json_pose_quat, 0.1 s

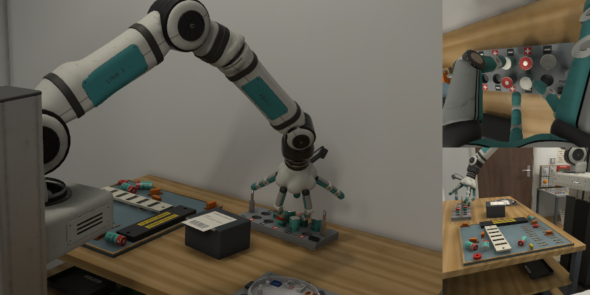R 716 -273 86, 45 14 -88, -85 -23 -47, 63, tips 0 -39 147, 112 -37 130, 23 32 147, -23 32 147, -111 -36 131. Base. Camera -782 -792 644, 87 43 -26, 45 -89 4
{"arm": {"position": [0.716, -0.273, 0.086], "rotation": [0.198, -0.773, 0.586, -0.143], "gripper": 0.063, "thumb": [0.000, -0.039, 0.147], "index": [0.112, -0.037, 0.130], "middle": [0.023, 0.032, 0.147], "ring": [-0.023, 0.032, 0.147], "little": [-0.111, -0.036, 0.131]}, "base": [0.000, 0.000, 0.000]}

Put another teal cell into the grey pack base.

{"arm": {"position": [0.709, -0.235, 0.111], "rotation": [0.199, -0.782, 0.574, -0.137], "index": [0.113, -0.037, 0.129], "middle": [0.023, 0.032, 0.146], "little": [-0.113, -0.037, 0.129]}}
